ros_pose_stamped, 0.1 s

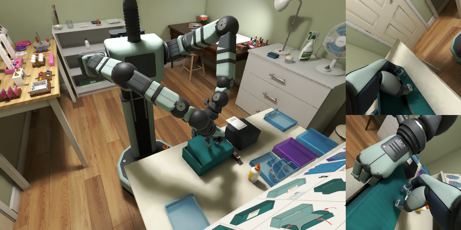R 550 160 98, 4 -1 -100, -10 99 -1, 12, tips 10 22 104, 12 57 105, 5 37 61, -8 34 55. L 460 150 57, 9 2 -100, -10 99 1, 13, tips 13 -21 105, 13 -57 105, 6 -36 62, -8 -34 56. Base. Camera 946 -196 670, -71 31 -63, 41 91 0
right_pose: {position: {x: 0.5498, y: 0.1602, z: 0.0983}, orientation: {x: -0.050, y: 0.998, z: -0.006, w: 0.021}}
right_gripper: {position: 0.0118}
right_thumb: {thumb_x: 0.0105, thumb_y: 0.0223, thumb_z: 0.1041}
right_index: {index_x: 0.0123, index_y: 0.0569, index_z: 0.1048}
right_middle: {middle_x: 0.0052, middle_y: 0.0365, middle_z: 0.0608}
right_ring: {ring_x: -0.0083, ring_y: 0.0340, ring_z: 0.0548}
left_pose: {position: {x: 0.4605, y: 0.1502, z: 0.0568}, orientation: {x: -0.052, y: 0.998, z: 0.008, w: 0.046}}
left_gripper: {position: 0.0128}
left_thumb: {thumb_x: 0.0128, thumb_y: -0.0214, thumb_z: 0.1045}
left_index: {index_x: 0.0128, index_y: -0.0575, index_z: 0.1055}
left_middle: {middle_x: 0.0055, middle_y: -0.0362, middle_z: 0.0623}
left_ring: {ring_x: -0.0080, ring_y: -0.0340, ring_z: 0.0557}
base: {forward: 0.0000, left: 0.0000, turn_left: 0.000}

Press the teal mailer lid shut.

right_pose: {position: {x: 0.5403, y: 0.1601, z: 0.0934}, orientation: {x: -0.051, y: 0.999, z: -0.008, w: 0.016}}
right_gripper: {position: 0.0116}
right_thumb: {thumb_x: 0.0125, thumb_y: 0.0227, thumb_z: 0.1044}
right_index: {index_x: 0.0129, index_y: 0.0557, index_z: 0.1048}
right_middle: {middle_x: 0.0050, middle_y: 0.0367, middle_z: 0.0605}
right_ring: {ring_x: -0.0083, ring_y: 0.0340, ring_z: 0.0538}
left_pose: {position: {x: 0.4606, y: 0.1511, z: 0.0529}, orientation: {x: -0.056, y: 0.997, z: 0.007, w: 0.049}}
left_gripper: {position: 0.0130}
left_thumb: {thumb_x: 0.0125, thumb_y: -0.0221, thumb_z: 0.1048}
left_index: {index_x: 0.0128, index_y: -0.0574, index_z: 0.1054}
left_middle: {middle_x: 0.0055, middle_y: -0.0363, middle_z: 0.0625}
left_ring: {ring_x: -0.0080, ring_y: -0.0340, ring_z: 0.0547}
base: {forward: -0.0001, left: 0.0001, turn_left: 0.000}
